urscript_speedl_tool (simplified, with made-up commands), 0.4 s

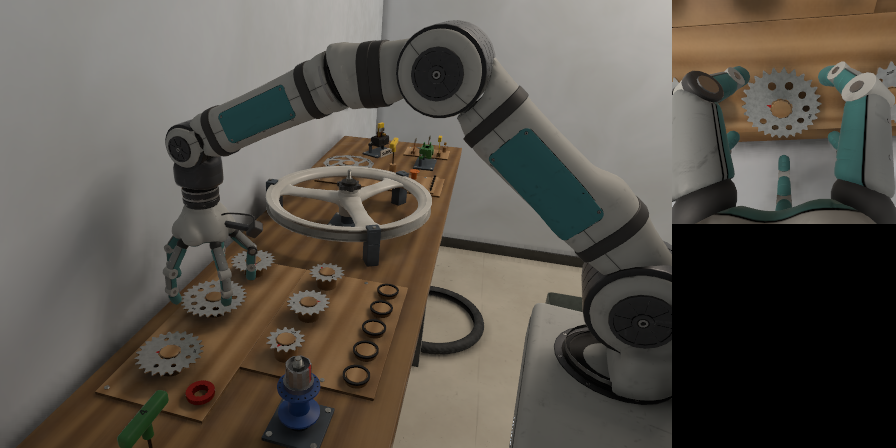R -216 480 751, 0 100 0, -96 0 -28, 126, tips 0 -71 146, 68 -22 146, 42 58 146, -42 58 146, -68 -22 147. Camera 553, 1 44 90, 100 -2 0

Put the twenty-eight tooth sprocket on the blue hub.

speedl(in_tool([-0.006, -0.006, 0.065, -0.01, -0.02, 0.00]), a=5)
rq_move(51)
set_thumb([0.000, 0.000, 0.000])
set_index([0.000, 0.000, 0.000])
set_middle([0.000, 0.000, 0.000])
set_ring([0.000, 0.000, 0.000])
set_little([0.000, 0.000, 0.000])
